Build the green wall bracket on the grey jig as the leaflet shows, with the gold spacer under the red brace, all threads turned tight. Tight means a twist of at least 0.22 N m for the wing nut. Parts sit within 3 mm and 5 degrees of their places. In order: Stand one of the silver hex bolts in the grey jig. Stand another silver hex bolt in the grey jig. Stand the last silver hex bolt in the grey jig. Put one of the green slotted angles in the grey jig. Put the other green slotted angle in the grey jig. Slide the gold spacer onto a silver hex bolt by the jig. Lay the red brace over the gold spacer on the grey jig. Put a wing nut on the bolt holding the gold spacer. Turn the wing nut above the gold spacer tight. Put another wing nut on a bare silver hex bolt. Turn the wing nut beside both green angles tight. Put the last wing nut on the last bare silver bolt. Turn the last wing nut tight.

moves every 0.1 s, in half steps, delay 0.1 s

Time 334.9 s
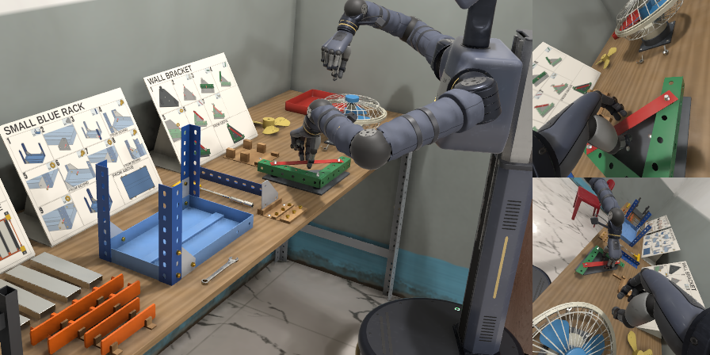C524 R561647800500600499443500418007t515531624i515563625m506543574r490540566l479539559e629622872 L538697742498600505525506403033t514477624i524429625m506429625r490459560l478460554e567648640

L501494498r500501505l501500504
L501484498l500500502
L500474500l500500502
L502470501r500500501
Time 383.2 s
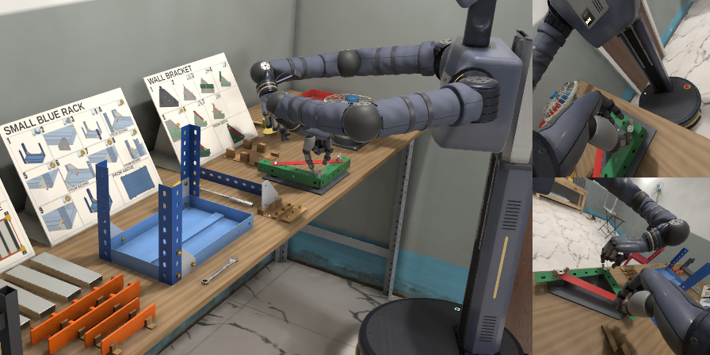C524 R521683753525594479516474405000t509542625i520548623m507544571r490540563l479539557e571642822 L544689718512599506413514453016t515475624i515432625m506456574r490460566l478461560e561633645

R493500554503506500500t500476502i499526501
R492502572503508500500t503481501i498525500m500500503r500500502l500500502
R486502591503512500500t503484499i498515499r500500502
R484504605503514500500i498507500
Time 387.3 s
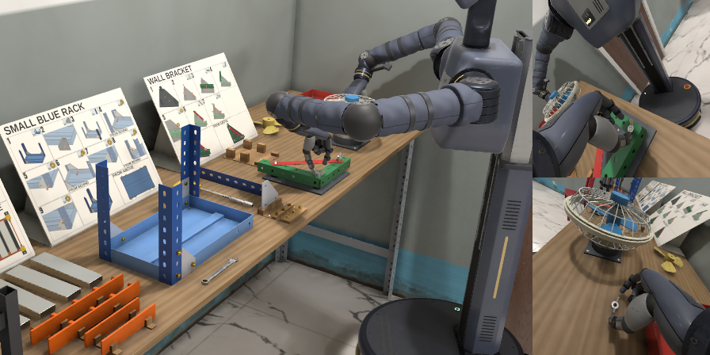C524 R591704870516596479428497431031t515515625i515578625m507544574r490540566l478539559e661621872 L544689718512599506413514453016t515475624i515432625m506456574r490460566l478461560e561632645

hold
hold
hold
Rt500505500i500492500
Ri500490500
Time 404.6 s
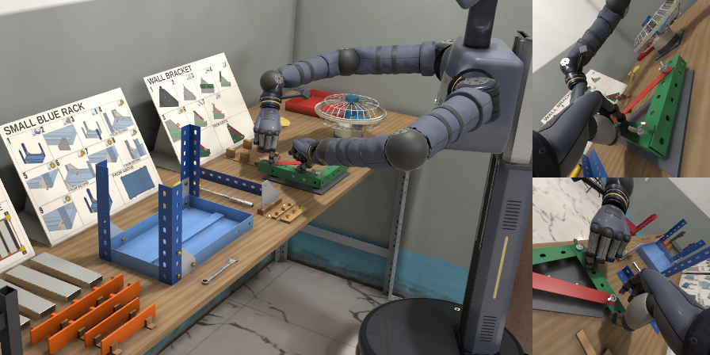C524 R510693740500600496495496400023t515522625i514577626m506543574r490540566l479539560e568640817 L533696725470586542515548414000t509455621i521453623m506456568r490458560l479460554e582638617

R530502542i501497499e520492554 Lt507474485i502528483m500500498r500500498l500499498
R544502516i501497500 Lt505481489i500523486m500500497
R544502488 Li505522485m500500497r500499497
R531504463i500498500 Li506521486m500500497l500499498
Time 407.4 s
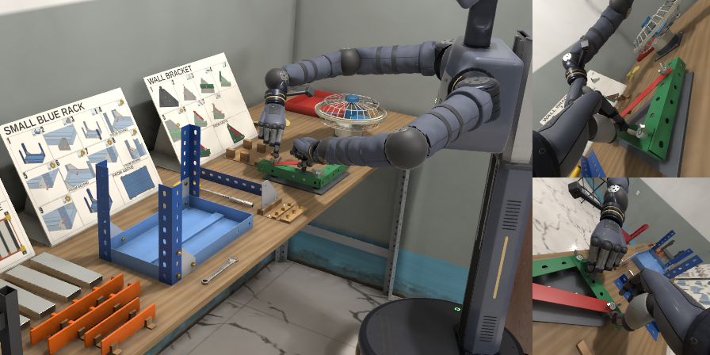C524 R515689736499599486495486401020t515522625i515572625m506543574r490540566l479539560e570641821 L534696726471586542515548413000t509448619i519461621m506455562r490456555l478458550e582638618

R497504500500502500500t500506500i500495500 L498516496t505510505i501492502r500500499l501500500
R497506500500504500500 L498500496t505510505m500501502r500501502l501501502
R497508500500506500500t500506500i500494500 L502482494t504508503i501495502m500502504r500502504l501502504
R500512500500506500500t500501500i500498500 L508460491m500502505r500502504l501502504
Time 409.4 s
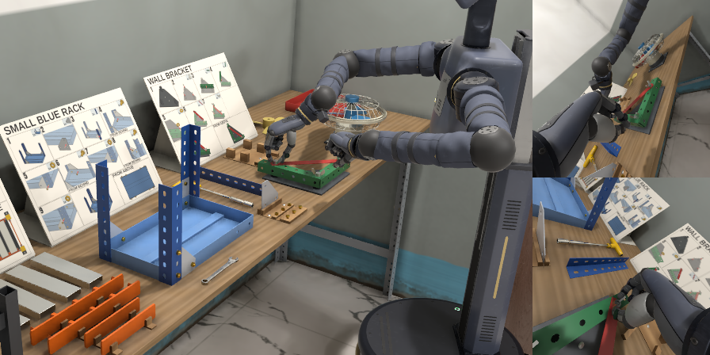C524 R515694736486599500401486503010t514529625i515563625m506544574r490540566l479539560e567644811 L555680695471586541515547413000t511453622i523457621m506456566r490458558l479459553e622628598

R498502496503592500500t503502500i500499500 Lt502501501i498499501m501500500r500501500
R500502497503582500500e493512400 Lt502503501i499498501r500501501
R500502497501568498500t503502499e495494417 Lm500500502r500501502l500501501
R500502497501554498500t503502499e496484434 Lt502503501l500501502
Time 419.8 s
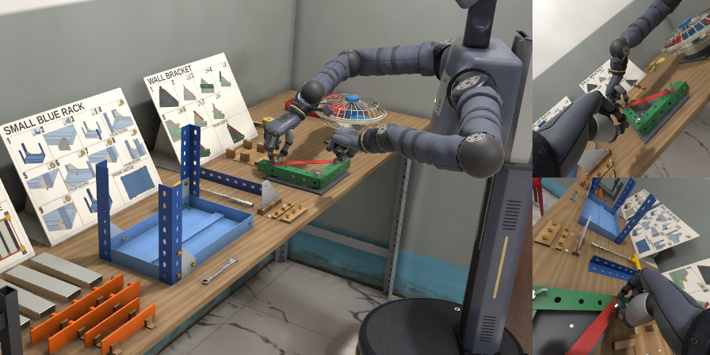C524 R515694736488599494410487458005t513533623i516562625m506543571r490540562l479539556e573645825 L556680703470588536557547432000t509456623i521454622m506456568r490458560l478460555e619632598

R497500497500600500500t502504500i500494499m500500497l500501498e475524415
R498498499502602501500t503507499i501493498m500500497r500501498l500501498
R500500497502602501500m500500497r500500497l500501498
R500500497500596500500t504506499i501496499m500500497r500501497l500501498e485514391
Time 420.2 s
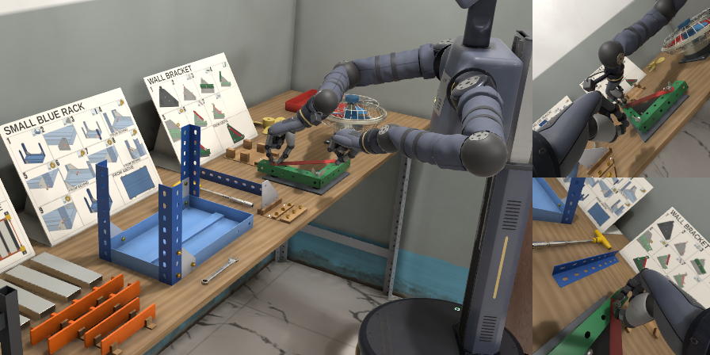C524 R515694735486599503405486528005t511532624i516560625m507544567r490541560l478541554e568651805 L557680702470588536557547432000t509457624i521453623m506456568r490458560l478460555e619632598

R501500498501584498500t505504499i500498499m500501498e489500399 L500500500
R500500500501570498500t506502500i499499500m500501500r500501500l501500500e490482416
R500500500503556500500t506501500m500500502r500500502l501499501e493470437 Li499500500
R502500501502536501500i499499500m500499503r500499503l501499502 Lt502501501
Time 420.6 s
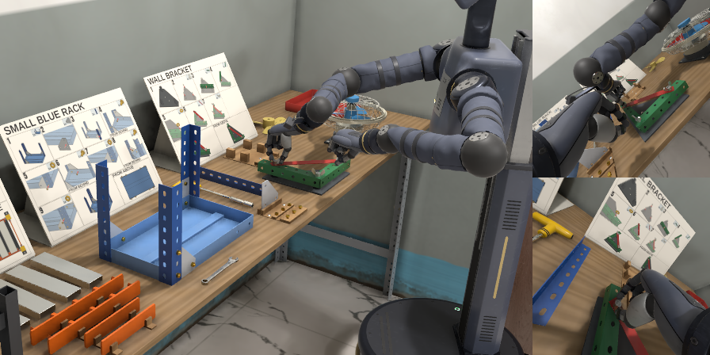C524 R514694735490599510432486572006t508532623i517561625m507544566r490542559l479541553e566648787 L556680702470588536557547432000t509457624i521453623m506456568r490458560l478460555e619632598

Rt507501501i498500500m500499504r500499503l500499503e497488482
Rt507500501r500499503 Lt502500500
Rm500500503l500499502
Rr500500502l500499502
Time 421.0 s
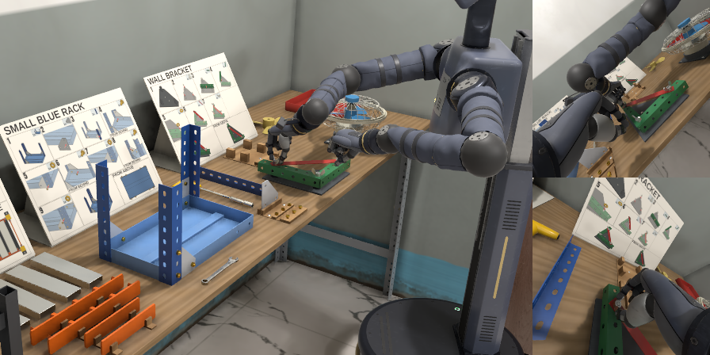C524 R514694735490599511436485576006t507531624i517562625m507543570r491540562l479539556e566646785 L556680702470588536557547432000t509457624i521453623m506456568r490458560l478460555e619632598

Rt508502501i499500500m500500502
R503500503500512497500r500500502
R502502501500546497500m500500502e501480446
R500502500500568500500t508502500l501500501e504460422
R500500500500548500500t508500500i498501500
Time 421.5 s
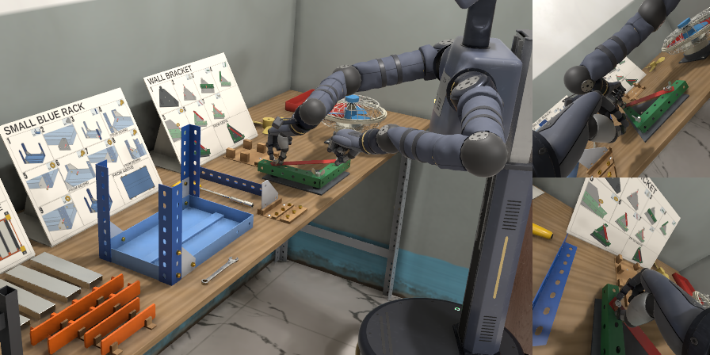C524 R514694735493599512453486587007t507530624i517562626m507543572r491540564l478539558e566642776 L556680702470588536557547432000t509457624i521453623m506456568r490458560l478460555e619632598

hold
Rt509504500i498498499
Rt509502501i498501500
R504500501500490500500t510501500i499502500 L501494498t503501501i501501500
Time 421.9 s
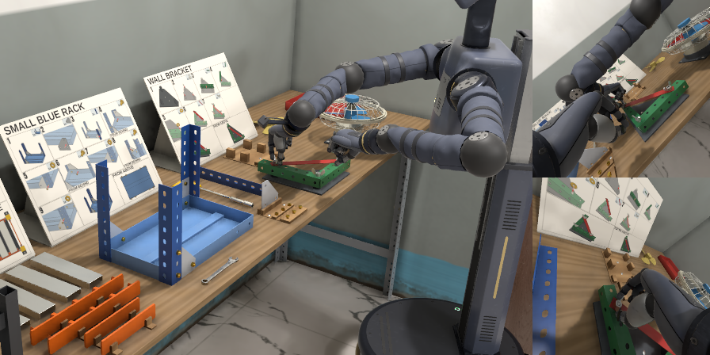C524 R514694735495599513465486593008t505529624i517561625m507543573r491540565l479539558e566641774 L556680703470588536557547432000t509457624i521453623m506456568r490458560l478460555e619632598

R506500502500456500500t510495501i498508501r500500501 L496482489t502511502i499490502m500501502r500500502l501500501
R505498504500424500500t508486501i498517501m500500501l500500501e485480589 L491468482t502523503i499474503m500501505l500500503
R505492507498416499500t506481500i498521500 L485456474t501528502i498465501m500500506
R505486504498424499500t503484499i499517499 L477446465t501524500i498472500r500500502l500500503
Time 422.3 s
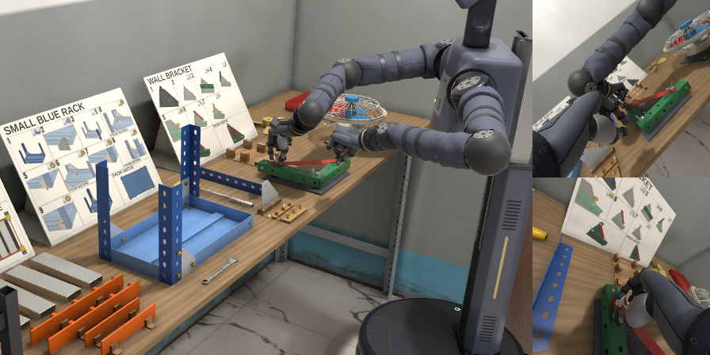C524 R514694735490599511434485573022t513521625i515573626m507543573r491540565l479539559e564638789 L555675700470588536557547432010t511472626i520437625m506457571r490459562l478460556e623628597

R503478500500448500500t502491499i500508499 L473442461t502514499i498485499r500500502
R502470501500474500500t501497500 L474446462i497495500m500500501
R508466512500490500500 L480454468t502502499r500500502l500501501
R518462526e501474535 L485462474t501501499
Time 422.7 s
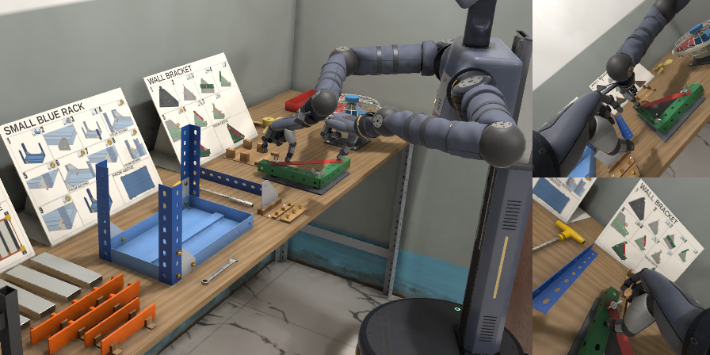C524 R515689736487599507414486548040t515509624i515585625m507543574r491540566l479539559e564634799 L550664692470588536557547432039t513490626i517416625m506456574r490459564l478460559e629624597

R527454539e504468545 L489472485i499500500r500501501
R534446547e507466556 L492482491r500501501l501500500
R537444550e509468555 L497490495
R534446547e513458553 Lt501500499i499500500
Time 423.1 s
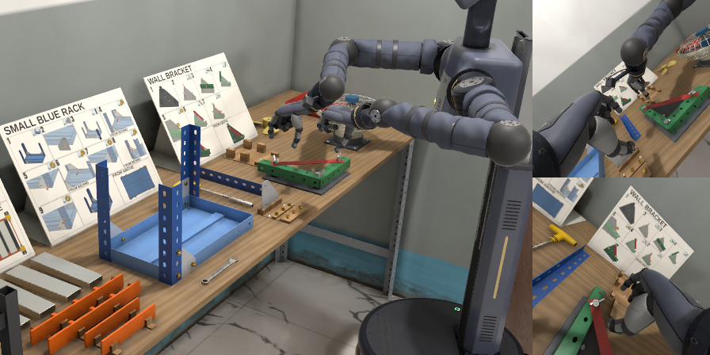C524 R521679744487599507413485548040t515509624i515585625m507543574r491540566l479539559e565627810 L547658688470588536557547432040t514491625i516416625m506456574r490459566l479461559e630624597

R529452540e513446543
R524462534e512446532
R517472523e510456519
R511484515e508468512
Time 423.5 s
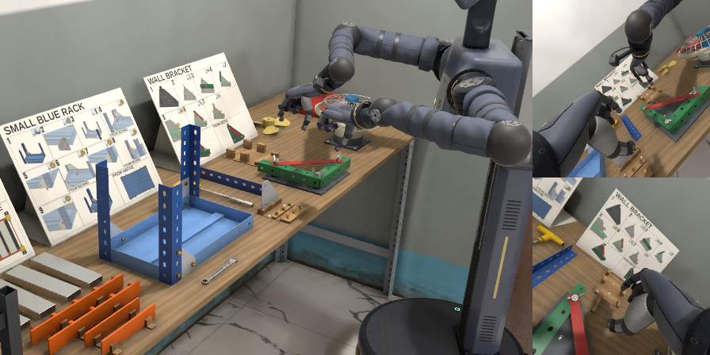C524 R527669752487599507413485548040t515509624i515585625m507543574r491540566l479539559e568616817 L547658688470588536557547432039t515491624i515416625m506456574r490460566l479461559e630623597

R505492507e505484504
Re502494501
hold
hold
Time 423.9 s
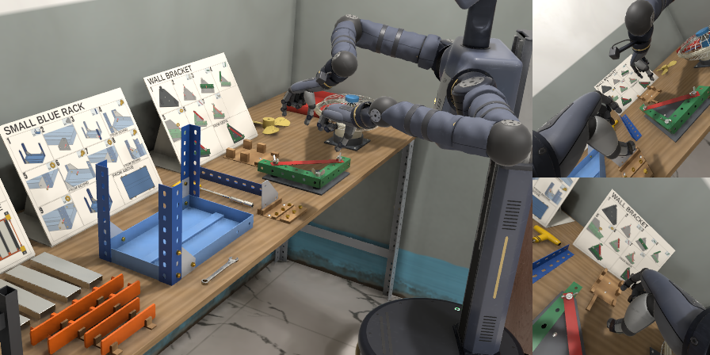C524 R528667754487599507413486548040t515509624i515585625m507543574r491540566l479539559e568614818 L547658688470588536557547432040t515491624i515416625m506456574r490460566l479461559e630624597

hold
hold
hold
R502498501
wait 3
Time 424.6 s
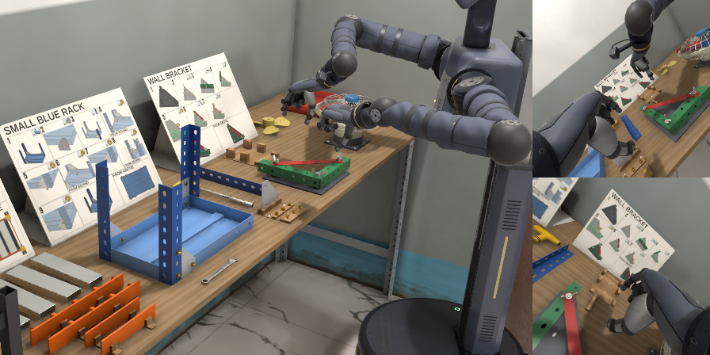C524 R528667754487599507413486548040t515509624i515585625m507543574r491540566l479539559e568614818 L548658688470588536557547432040t515491624i515416625m506456574r490460566l479461559e630624597

hold
hold
hold
hold
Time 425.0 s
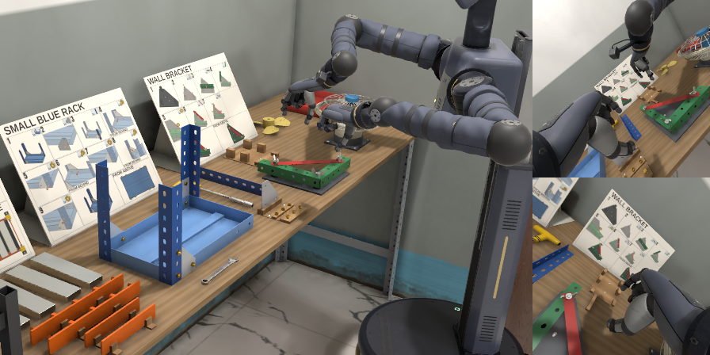C524 R528667754487599507413486548040t515509624i515585625m507543574r491540566l479539559e568614818 L547658688470588536557547432040t515491624i515416625m506456574r490460566l479461559e630624597

hold
hold
hold
hold
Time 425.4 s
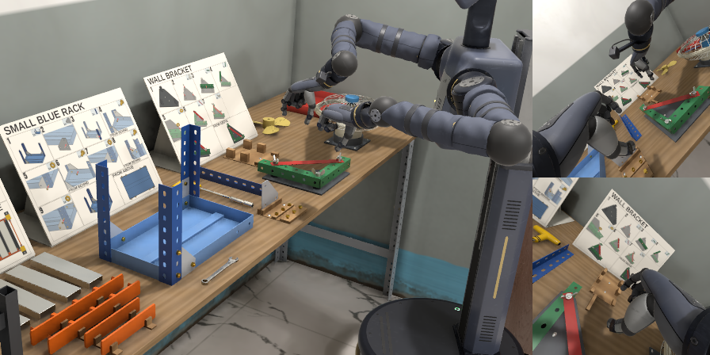C524 R528667754487599507413486548040t515509624i515585625m507543574r491540566l479539559e568614818 L547658688470588536557547432040t515491624i515416625m506456574r490460566l479461559e630624597

done
